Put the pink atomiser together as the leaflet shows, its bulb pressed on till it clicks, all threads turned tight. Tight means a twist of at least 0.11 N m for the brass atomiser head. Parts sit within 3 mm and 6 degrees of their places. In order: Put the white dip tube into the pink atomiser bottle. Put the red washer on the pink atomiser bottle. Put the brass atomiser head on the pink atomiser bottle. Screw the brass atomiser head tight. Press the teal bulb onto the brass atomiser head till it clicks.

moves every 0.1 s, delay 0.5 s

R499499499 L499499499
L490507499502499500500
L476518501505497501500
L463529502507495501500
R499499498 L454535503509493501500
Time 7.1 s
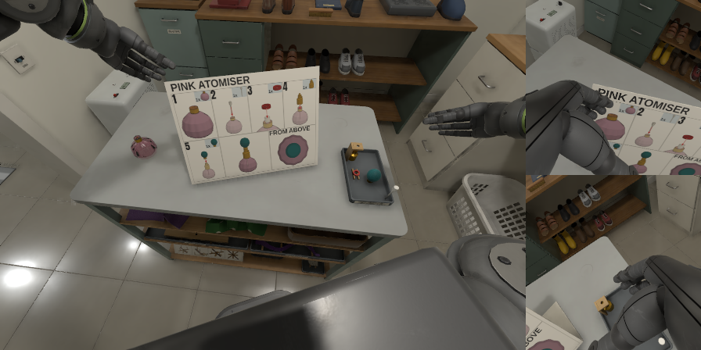C555 R588573337427554541566543562081t513490603i518589604m503590605r489590602l476588586e621531231 L453553352574566514552456427080t513510603i518411604m503411605r489410602l476412586e389532268

L450538503510493501500
L450540504510493501500
L450540504510493502500e485521476
L450540504510493502500
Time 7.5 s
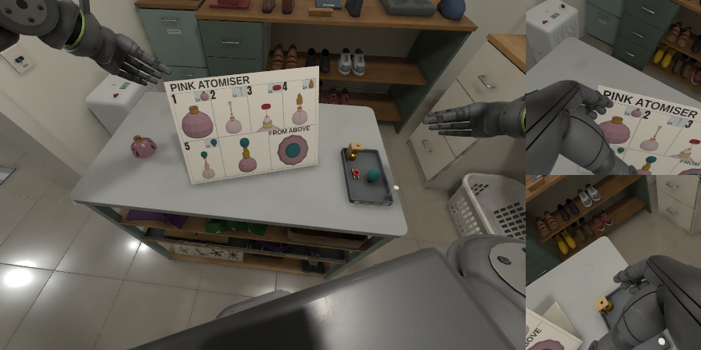C555 R588573337426554541566543562081t513490603i518589604m503590605r489590602l476588586e621531231 L448557353573566517554459426080t513510603i518411604m503411605r489410602l476412586e387534266

L450540504510492502500
L450540504510492501500
L450540504510492501500
L450540504510493502500
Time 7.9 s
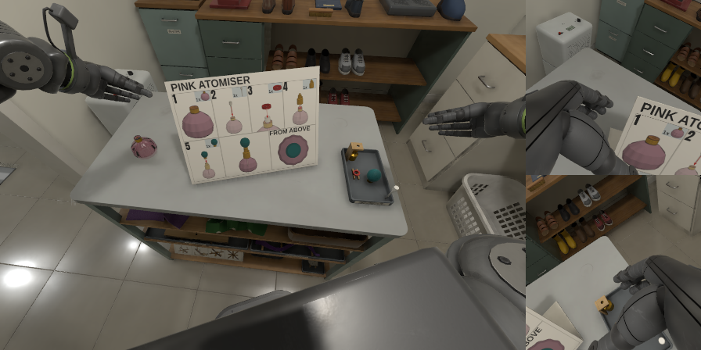C555 R588573337426554541566543562081t513490603i518589604m503590605r489590602l476588586e621531231 L432570355571564530560468427080t513510603i518411604m503410605r489410602l476412586e381542258

L450540504510493502500
L450539504510492502500
L453542505510492501500
L457545507511492501500
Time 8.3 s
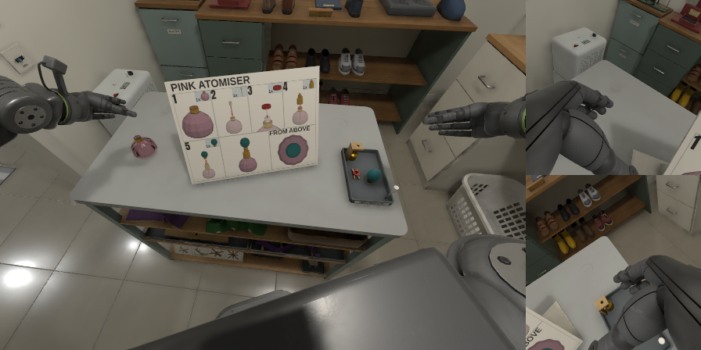C555 R588573337426554541566543562081t513490603i518589604m503590605r489590602l476588586e621531231 L414584357566561544567478429080t513510603i518411604m503410605r489410602l476412586e377549251

L470547509510492501500
L484546511510493502500
L496542510508493501500
L502535508507494501500
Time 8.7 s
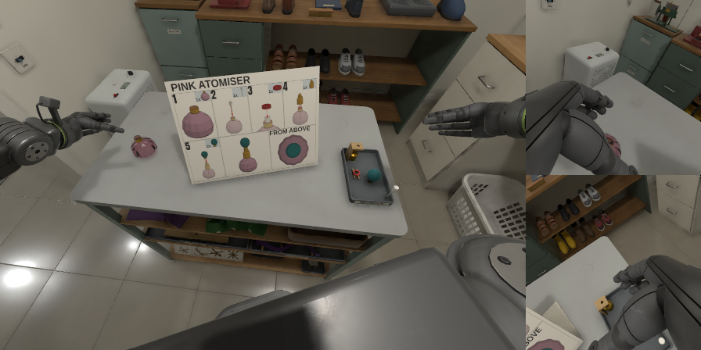C555 R588573337427554541566543562081t513490603i518589604m503590605r489590602l476588586e621531231 L397597360561556556573487433080t513510603i518411604m503410605r489410602l476412586e376557246

L504524505
L503513503
hold
hold
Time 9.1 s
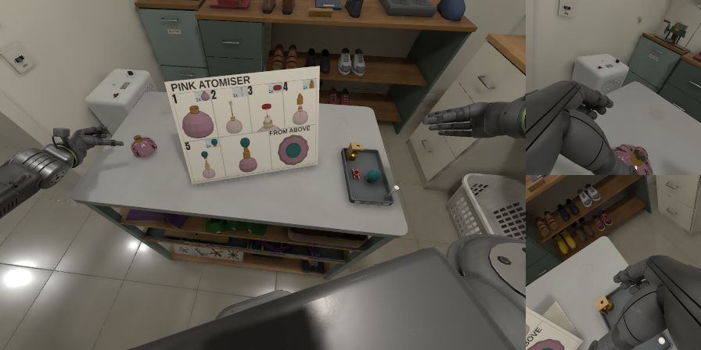C555 R588573337427554541566543562081t513490603i518589604m503590605r489590602l476588586e621531231 L388613363556550566578496437080t513510603i518411604m503410605r489410602l476412586e378569247

hold
L500499499
hold
hold
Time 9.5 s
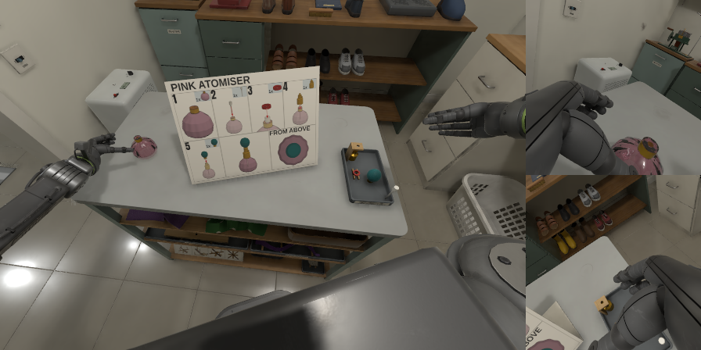C555 R588573337427554541566543562081t513490603i518589604m503590605r489590602l476588586e621531231 L388621365552548571580500440080t513510603i518411604m503410605r489410602l476412586e383582248

L500499498
L500498498
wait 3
L507508503
L514517508501500500500
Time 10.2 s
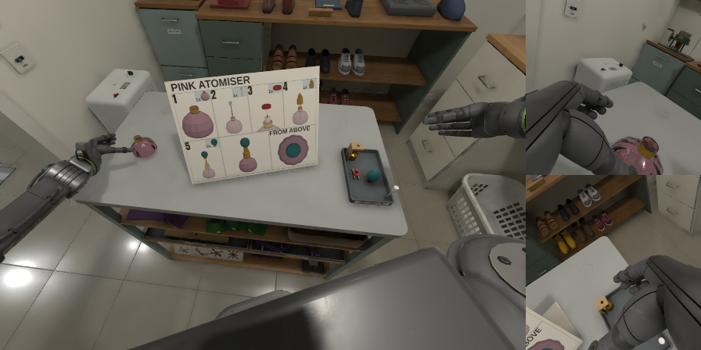C555 R588573337427554541566543562081t513490603i518589604m503590605r489590602l476588586e621531231 L388621365552547571581500441080t513510603i518411604m503410605r489410602l476412586e384583248

L518524514
L517524518
L514521517
L512518514
L509513510
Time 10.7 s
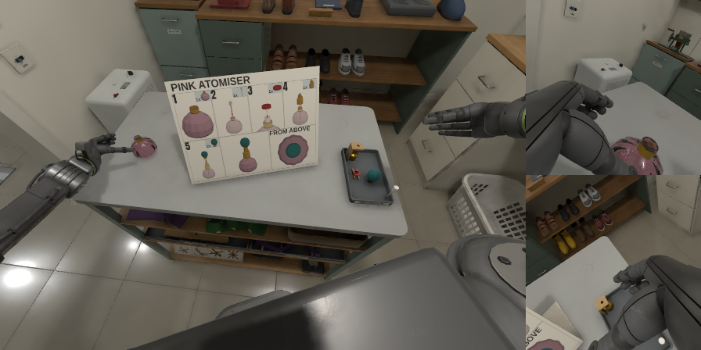C555 R588573337427554541566543562081t513490603i518589604m503590605r489590602l476588586e621531231 L389621366552547571581500441080t513510603i518411604m503410605r489410602l476412586e384584248

L506510508
L503506504
L502503502
hold
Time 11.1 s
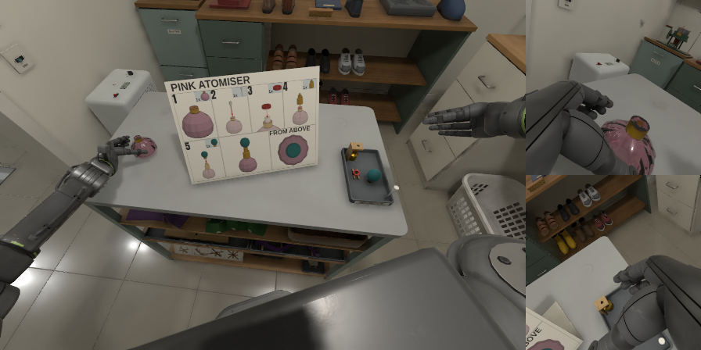C555 R588573337427554541566543562081t513490603i518589604m503590605r489590602l476588586e621531231 L395629371553547571580500440080t513510603i518411604m503410605r489410602l476412586e391590254

hold
hold
Lt500496501i500505501m500505500r500505500l500503502
hold
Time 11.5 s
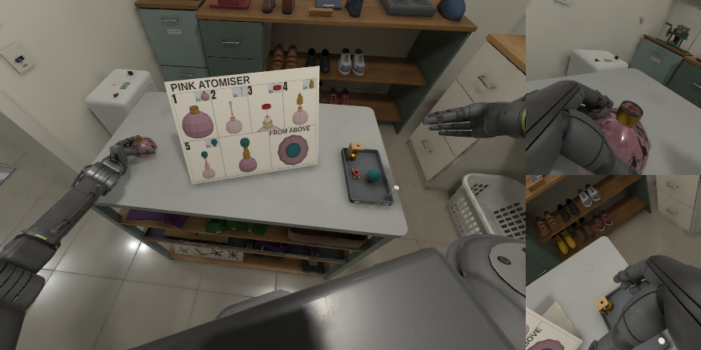C555 R588573337427554541566543562081t513490603i518589604m503590605r489590602l476588586e621531231 L397634375552547571580500441080t513510603i518411604m503410605r489410602l476412586e395593258

Lt500496501i500505501m500505500r500505500l500503502
Lt500493500i500505500m500505500r500505500l500504502
Li500505500m500505500r500505500l500504502
Lt500499500i500504500m500505500r500505500
Lt500502500i500504500m500501500r500505500l500502501
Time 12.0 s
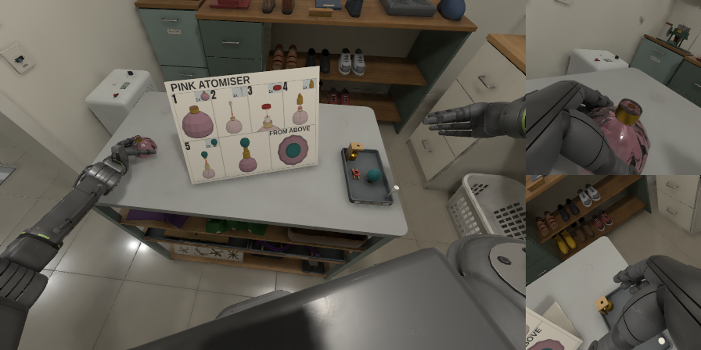C555 R588573337427554541566543562081t513490603i518589604m503590605r489590602l476588586e621531231 L397634375552547571581500441080t513509604i518414605m503413605r490412602l476413586e396593258

Li500505500r500505500l500503501
Lm500499500r500501500l500503501
Lt500492501i500501500m500502500l500504502
Lt500482502i500505501m500504500r500502500
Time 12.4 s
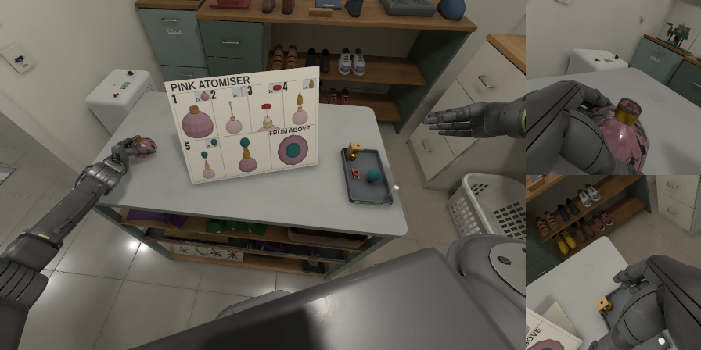C555 R588573337427554541566543562081t513490603i518589604m503590605r489590602l476588586e621531231 L397634375552547571581500441072t513503604i518420605m503418605r490419602l476418589e396593258

Lt500473501i500510501m500507500r500503500
L499495499t500473500i500513500m500508500r500504500
L499489499500501499500i499514500m500509500r500505500l501501500
L502480496500502499500
L507472489500504500500r501506501e480481489
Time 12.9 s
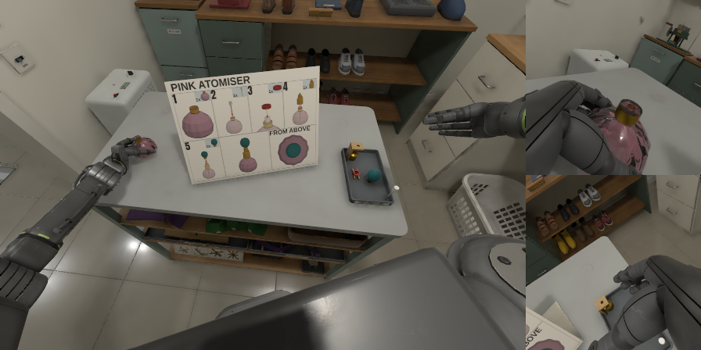C555 R588573337427554541566543562081t513490603i518589604m503590605r489590602l476588586e621531231 L397634375552547571581500441071t513505604i518423605m503418605r489421602l476422591e396593258

L517472477500506500500t502476500e477485479
L528479463500506500500e479495467
L538488453500507500500e484504460
L542494449501507500500e489508458
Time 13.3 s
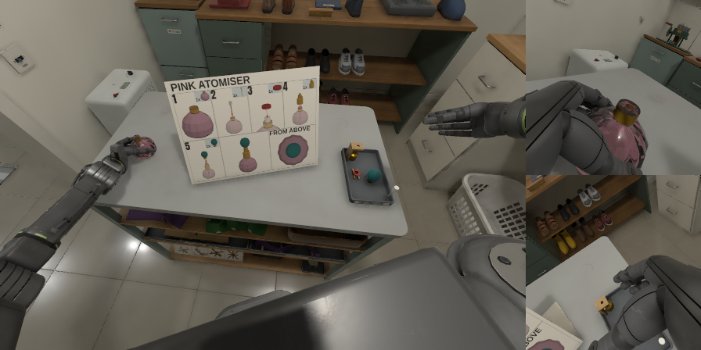C555 R588573337427554541566543562081t513490603i518589604m503590605r489590602l476588586e621531231 L398632375553547571580500440067t512500605i517423605m503418605r489420602l477424591e395593258

L543497448501507500500e492508459
L544498448501507499500e494507461
L544498448500507499500
L544498447500508500500
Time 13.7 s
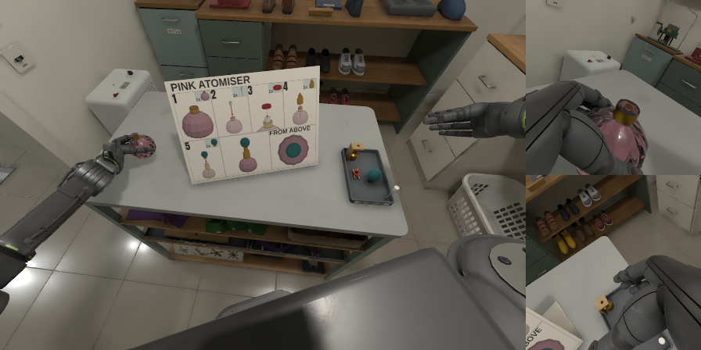C555 R588573337426554541566543562081t513490603i518589604m503590605r489590602l476588586e621531231 L404624366556547568577500436067t513501605i517423605m503419605r489421602l477424591e388589251

L543498447500508500500
L543499447500508500500
L541499451500507499500e501502471
L538499455501506499500e502502475
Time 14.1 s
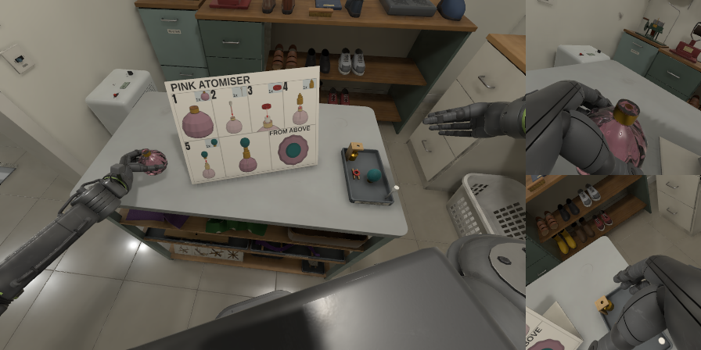C555 R588573337426554541566543562081t513490603i518589604m503590605r489590602l476588586e621531231 L419624349561547564572500431067t513501605i517423605m503419605r489421602l477424591e385592237

L528499466501505499500
L517499480t500476500r501505500
L507499491
hold
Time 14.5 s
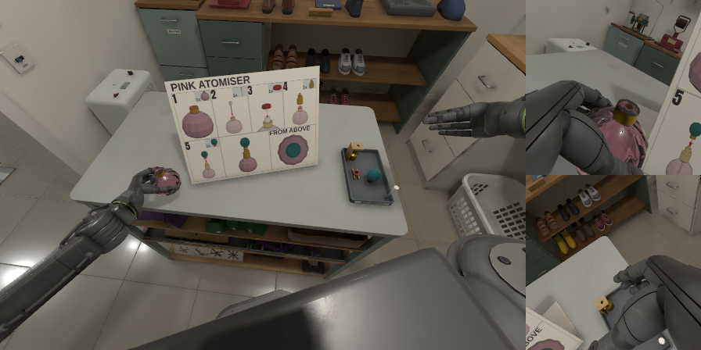C555 R588573337426554541566543562081t513490603i518589604m503590605r489590602l476588586e621531231 L434624331566547558566500425067t513501605i517423605m503419605r489421602l477424591e384593225

hold
hold
B499497498
B497489492
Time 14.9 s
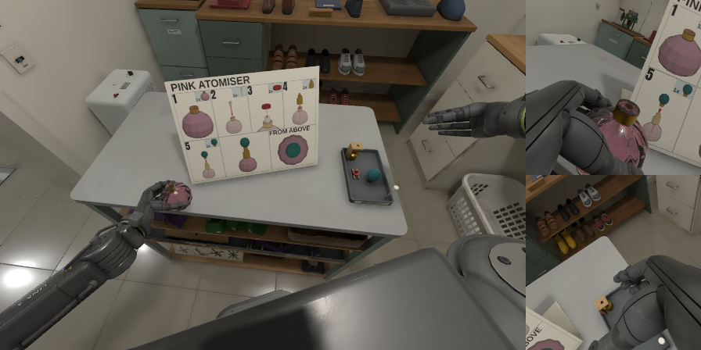C555 R588573337426554541566543562081t513490603i518589604m503590605r489590602l476588586e621531232 L443623321569546556563500422067t513501605i517423605m503419605r489421602l477424591e385594218

L501498499 B495478483
B492466474
B488456467
B486449461
B484444457
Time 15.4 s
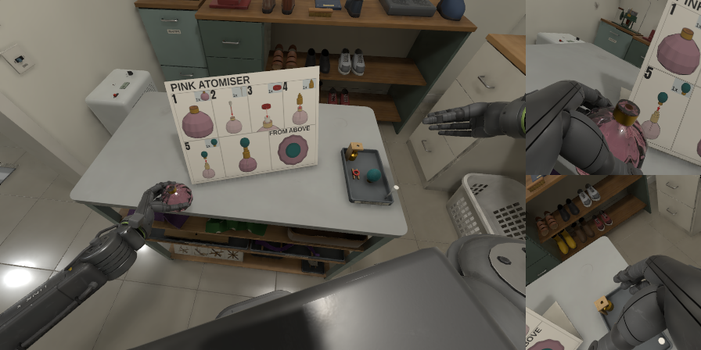C555 R588573337427554541566543562081t513490603i518589604m503590605r489590602l476588586e621531231 L443624321569546555562500422067t512501605i517423605m503419605r489421602l477424591e385594217

B484441455
B484441456
B484444458
B486449461
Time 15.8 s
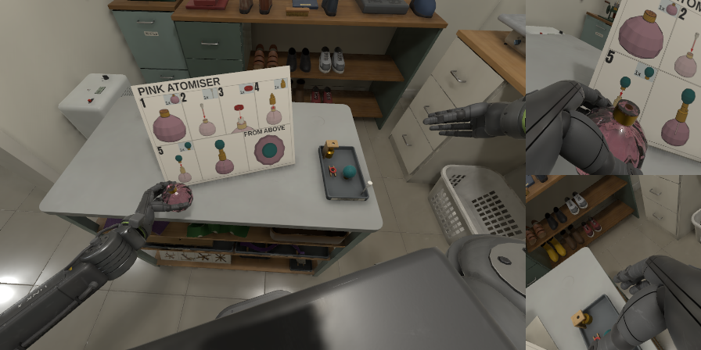C555 R589573337427554541566543562081t513490603i518589604m503590605r489590602l476588586e622531231 L444624321570546555562500422067t512501605i517423605m503419605r489421602l477424591e386594217

B488456466
B491465474
B494477483
B497489491
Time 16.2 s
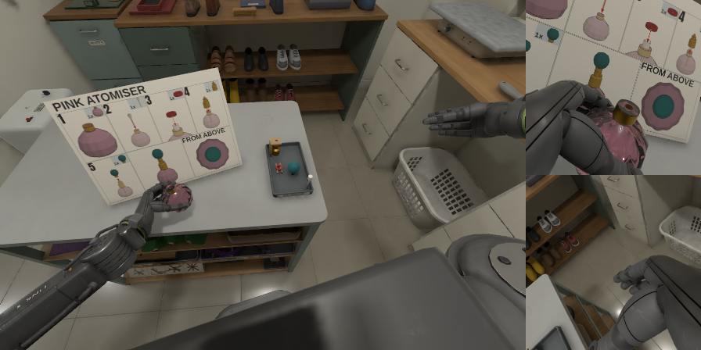C555 R588573337427554541566543562081t513490603i518589604m503590605r489590602l476588586e621531231 L443623321569546555562500422067t512501605i517423605m503419605r489421602l477424591e385594217

hold
hold
hold
hold
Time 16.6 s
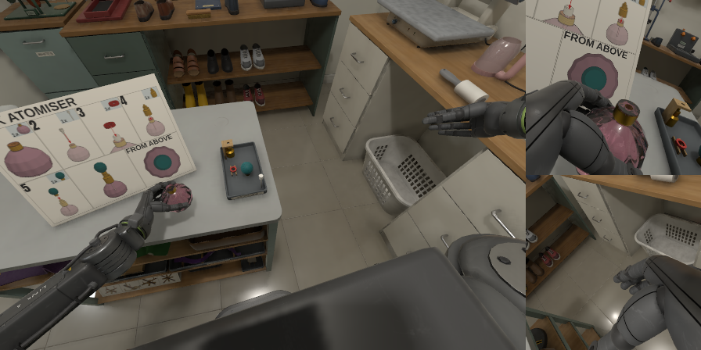C555 R588573337426554541566543562081t513490603i518589604m503590605r489590602l476588586e619531231 L442623321569546555562500422067t512501605i517423605m503419605r489421602l477424591e383594217

hold
hold
hold
hold
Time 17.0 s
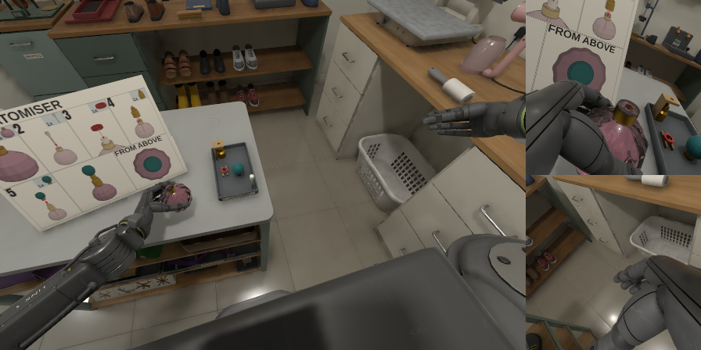C555 R588573337427554541566543562081t513490603i518589604m503590605r489590602l476588586e621531231 L442624321569546555562500422067t512501605i517423605m503419605r489421602l477424591e385594217

hold
R496502501499498498500
R487508504498493495500
R473517508497486491500
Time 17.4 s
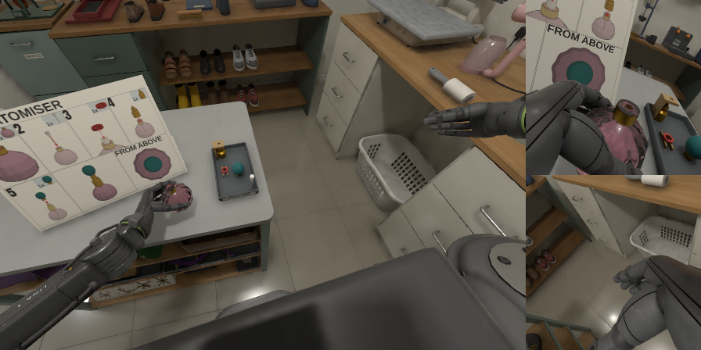C555 R588573337426554541566543562081t513490603i518589604m503590605r489590602l476588586e621531231 L443623321569546555562500422067t512501605i517423605m503419605r489421602l477424591e385594217

R459526512496479486500
R446534514497473483500
R434540513498469481500
R425544510500466481500
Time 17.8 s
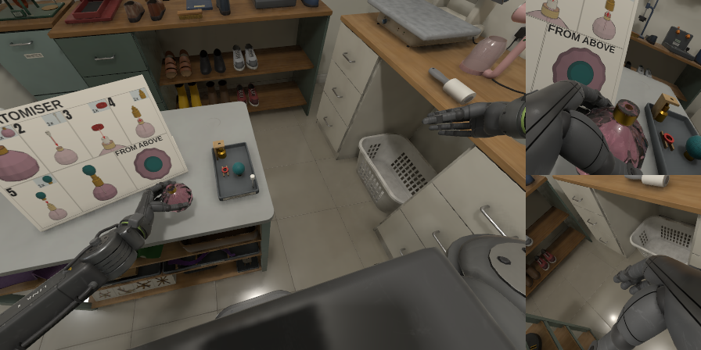C555 R588573337427555540566543562081t513490603i518589604m503590605r489590602l476588586e621531232 L443624321569546555562500422067t512501605i517423605m503419605r489421602l477424591e385594217

R417544506504464482500 Lt502477500
R412541502507464485500
R410535497510467489500
R412528493512472494500e473563562
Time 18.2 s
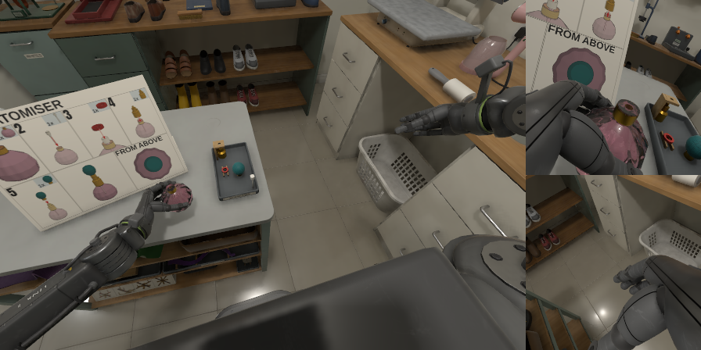C555 R576582341429567522557537574081t513490603i518589604m503590605r489590602l476588586e624532245 L443624321569546555562500422067t512501605i517423605m503419605r489421602l477424591e385594217

R418520490514477498500e469566549
R427513488513482502500e467564536
R439506488512488504500e468557525
R452502490510492505500e472547516
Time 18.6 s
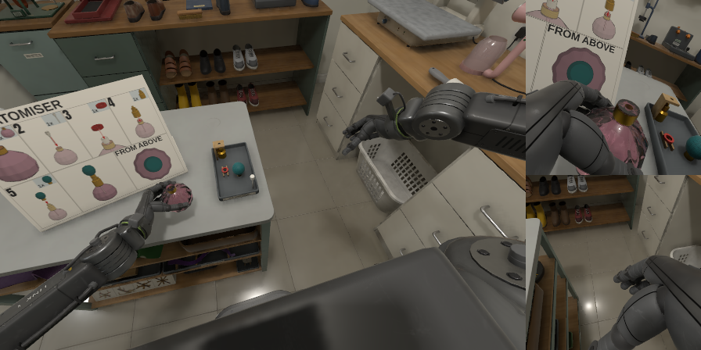C555 R549597343441581496528525593081t513490603i518589604m503590605r489590602l476588586e623545272 L443624321569546555562500422067t513501605i517423605m503419605r489421602l477424591e385594217

R466499492507495504500e478535510
R480499495504497503500
R491498497
R497499498501500501500
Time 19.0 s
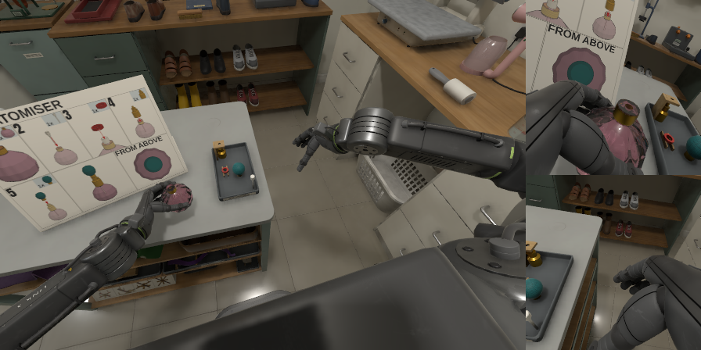C555 R521606340448585491500510599081t513490603i518589604m503590605r489590602l476588586e614567291 L443624321569546555562500422067t513501605i517423605m503419605r489421602l477424591e385594217

hold
hold
hold
hold
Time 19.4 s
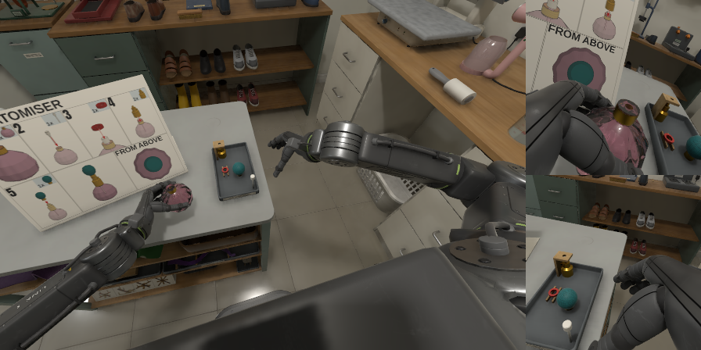C555 R507606338445583495491501600081t513490603i518589604m503590605r489590602l476588586e606580295 L443623321569546555562500422067t513501605i517423605m503419605r489421602l477424591e385594217

hold
R501499498
hold
R501499498
hold
Lt500477500m501509500
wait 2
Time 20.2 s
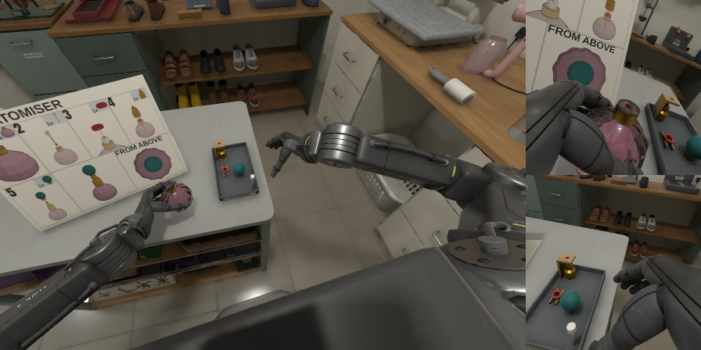C555 R506606338444583495491500600081t513490603i518589604m503590605r489590602l476588586e605581295 L443623321569546555562500422067t513501605i517423605m503419605r489421602l477424591e385594217

hold
Ri499500500m500492500r500497501
Ri497500500m500471494r500480500l501490505
Ri496500500m501453476r501451484l504464503
Ri496500500m502457464r502448462l506446484
Rm502475466r502465456l505456462
Rr501489470l502479462
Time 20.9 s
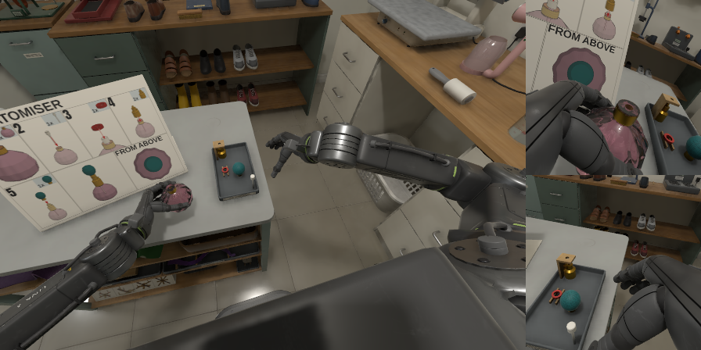C555 R506606338444583495491500600081t513490603i518589604m503590605r489590602l476588586e605580295 L443623321569546555562500422067t512501605i517424605m503419605r489421602l477424591e385594217

hold
Rm500499495r500500498l500501493
R498503498t500503501i500496501r500500496l500501497 L501501499
R491514498t500509501i500490501 L503509500
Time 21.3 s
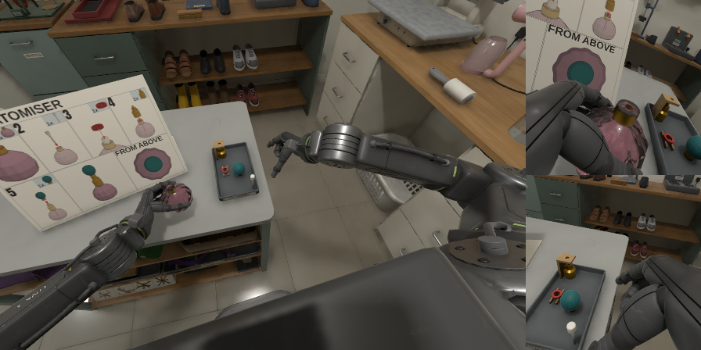C555 R506606338444583495491500600063t513490603i514589604m505541578r491537579l481542583e605580295 L443623321569546555562500422067t512501605i517424605m503419605r489421602l477424591e385594217

R484525497t500511501i500488501 L504516502
R482528498t500512500i500491499 L504519502499500501500
R484524497t500511500i500492499 L503516501
R490514498t500512500i500490500 L502510499
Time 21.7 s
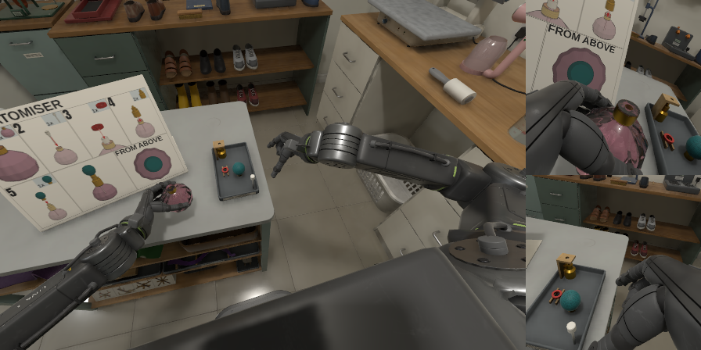C555 R506606338444583495491500600060t513489603i513588604m505537564r491533559l482533552e605580295 L443623321569546555562500422067t512501605i517424605m503419605r489421602l477424591e385594217

Rt500514500i500487500
Rt500502500i500498500
Rt501514498i501486498m500500499r500501499l501500499 Lt502477500r502506500
Rt500499500i500497500m500501500r500501500l501500500
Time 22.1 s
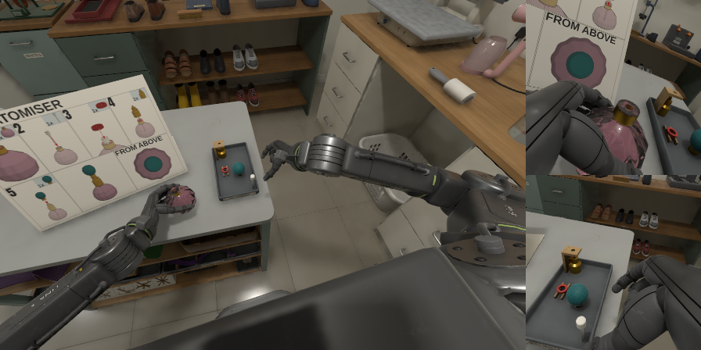C555 R501614337444583495491500600041t513502604i513574605m505536562r491533555l482533550e601586296 L444629322569547555562500422067t512501605i517424605m503419605r489421602l477424591e388597217

Rt500503500
R499501499t500507499i500493499 L500499499
R494508498t501523494i502479493m500500498r500500498l500500498 L500502500
R489515498t500503500i500498500m500499500r500499500l500499500 L500504500
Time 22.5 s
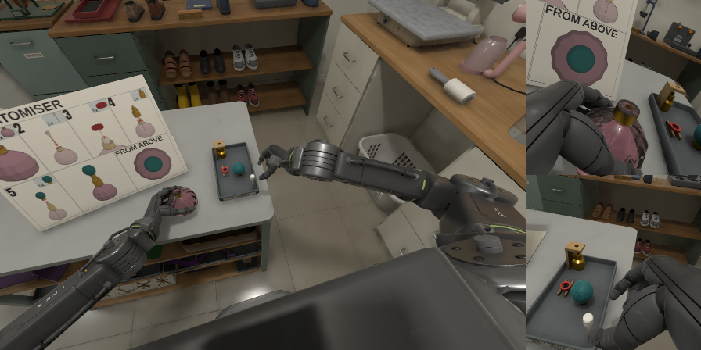C555 R499616337444583495491500600025t513513605i513565605m505536562r491533555l482533550e599590296 L444631321569547555562500422067t512501605i517424605m503419605r489421602l477424591e389599217

R487518498t499494501i499509501m500500501 L500505500
R488516498i498515504r500500501l500500501 L499505499
R491513498 L499505499
R494509499
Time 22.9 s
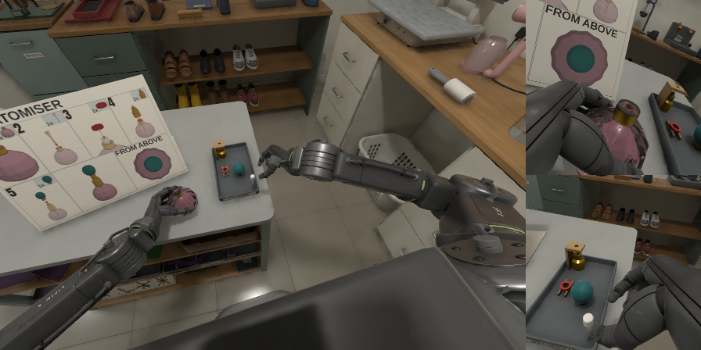C555 R499617337444583495491500600014t513520604i513556605m505537562r491534555l482533550e599590296 L444631322569547555562500422067t513501605i517424606m503419605r489421602l477424591e389599217

R497505499 L500502499
R499502499
hold
hold
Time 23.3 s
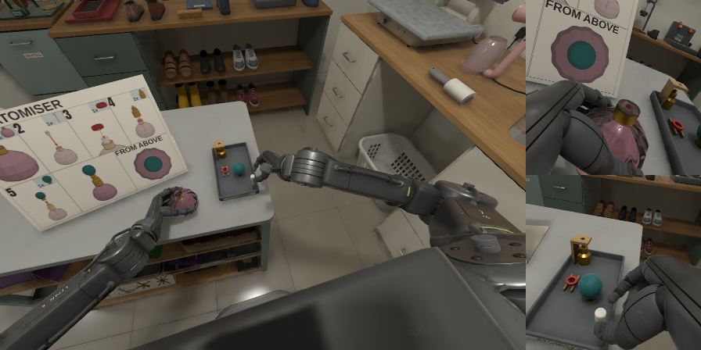C555 R495623337444583495491500600016t512519604i513559605m505537563r492533555l482533550e595594295 L444633322569547555562500422067t513501605i517424606m503419605r489421602l477424591e390600217

Ri500498500
Rt500505501i500494500 Lt499481500i498511500m500507500
Ri500494500 Lt499484501i498510500r500505501
Rt500505500i500493500 Lt499485501i498509500m500506500
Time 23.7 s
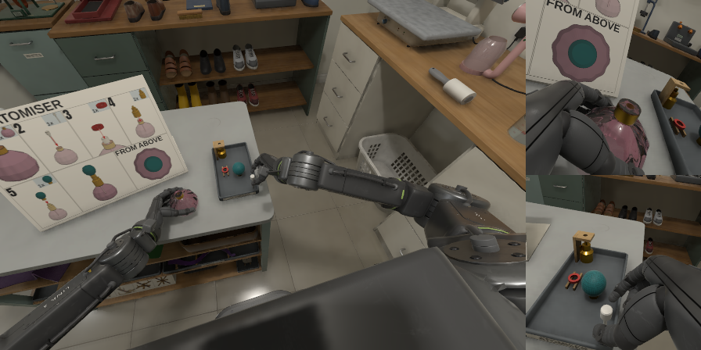C555 R494625337444583495491500600018t512518604i512561606m505537563r491534555l482533550e593596295 L444634322569547555562500422067t514501605i518424606m504419605r490421602l477424591e390600217

Rt500506500i500493500 Lt499486501r500504500
Rt500506500i501493500 Lt499487501i499507500m500505500r501503500
Rt500505500i501493500
Rt500506500i501493500 Lt499488501
Rt501504499i501495499
Rt501509497i501492496m500500498r500500499l500500499
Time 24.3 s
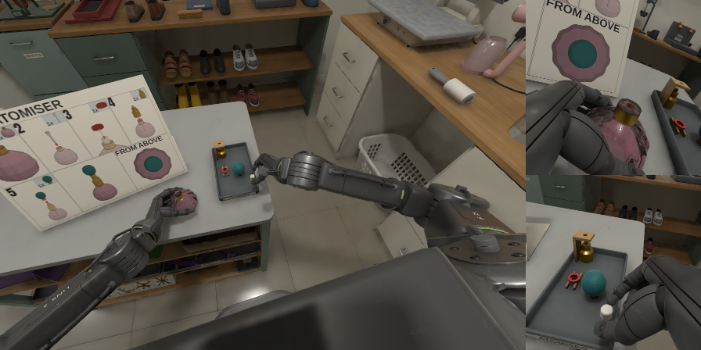C555 R494625337444583495491500600011t512522605i513555606m505537563r491534555l482533550e593596295 L444634322569547555562500422068t514502604i518424605m504419605r490421602l477424591e390600217

Rt501513495i502488494m500500497r500500497l500500498 Lm500504500
R500494499t501514495i502487494l501500498 Lt498489501
R500484499m500500497l501500498 Li499506500
R500470499i502487496m500500497r500500498l501501498
